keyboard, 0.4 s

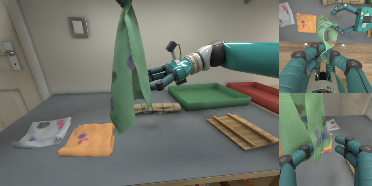R 7 120 328, -92 37 -11, -12 0 99, 38, tips 0 -28 145, 12 27 147, -12 27 147. L -28 -78 265, 1 100 0, 100 -1 8, 0, tips 0 5 146, 12 -3 147, -12 -6 148. Base. Head -4 24. Camera 296, 0 41 91, 100 0 0

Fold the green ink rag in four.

R> d1 s5 e2 x15 thumb 0 5 0 index 0 -4 0 middle 0 -5 0
